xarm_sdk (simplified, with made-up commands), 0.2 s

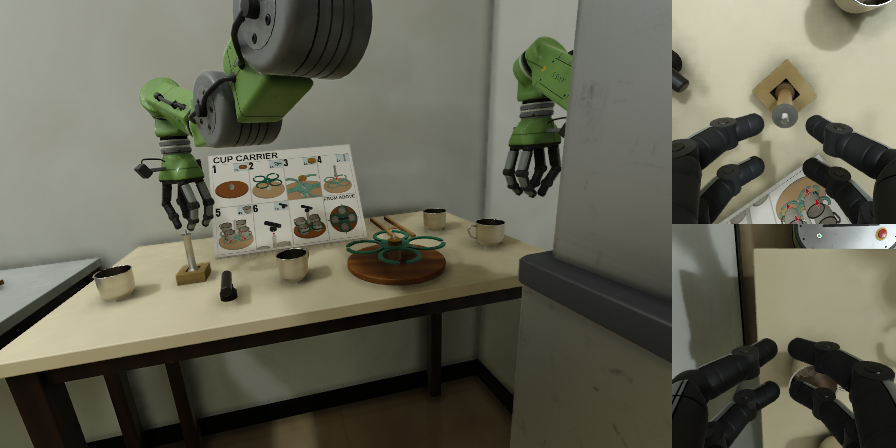R 364 -277 943, 0 0 -100, 0 100 0, 7, tips 18 -12 146, 18 11 146, -18 11 147, -18 -11 147. L 526 459 930, -1 0 -100, 69 72 -1, 30, tips 18 23 146, 18 -23 146, -18 -23 147, -18 23 146. Base. Camera -211 277 1080, 95 -19 -26, -22 -97 -8
right.set_servo_cartesian([364.3, -277.2, 943.2, -180.0, -0.1, 180.0])
right.set_gripper_position(46)
right.move_thumb(18.4, -11.9, 146.5)
right.move_index(18.4, 11.0, 146.3)
right.move_middle(-18.4, 11.4, 146.8)
right.move_ring(-18.4, -11.4, 146.8)
left.set_servo_cartesian([525.7, 458.8, 929.8, -179.6, -0.1, 136.3])
left.set_gripper_position(199)
left.move_thumb(18.3, 23.0, 146.3)
left.move_index(18.4, -22.6, 146.1)
left.move_middle(-18.4, -22.7, 146.7)
left.move_ring(-18.4, 23.0, 146.2)
base.move(0.0, 0.0, 0.0)

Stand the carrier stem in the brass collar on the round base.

right.set_servo_cartesian([364.2, -277.2, 943.3, -180.0, -0.1, 180.0])
right.set_gripper_position(47)
right.move_thumb(18.4, -12.0, 146.3)
right.move_index(18.4, 10.7, 146.3)
right.move_middle(-18.4, 11.0, 146.0)
right.move_ring(-18.4, -11.0, 146.0)
left.set_servo_cartesian([525.6, 458.9, 911.1, -179.8, 0.0, 136.3])
left.set_gripper_position(197)
left.move_middle(-18.4, -23.1, 146.1)
left.move_ring(-18.4, 23.2, 146.2)
base.move(0.0, 0.2, 0.0)
